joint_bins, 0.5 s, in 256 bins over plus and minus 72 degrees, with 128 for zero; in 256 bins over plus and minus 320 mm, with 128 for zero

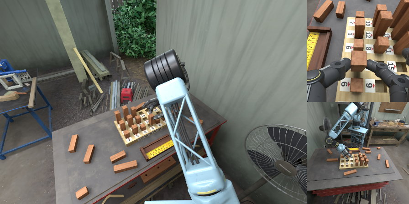R joints -26 49 -37 93 60 90 -65, 680 189 140, -37 61 -70, 86 52 0, 25, tips 0 -24 175, 30 95 175, 0 24 177, -30 103 173. Torso joints 493. Base. Camera 26 202 823, 76 -1 -65, -2 -100 0

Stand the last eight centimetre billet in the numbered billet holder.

128 129 128 128 128 128 128 16 128 128 128 128 128 128 128 128 128 128 128 128 128 128 128 128
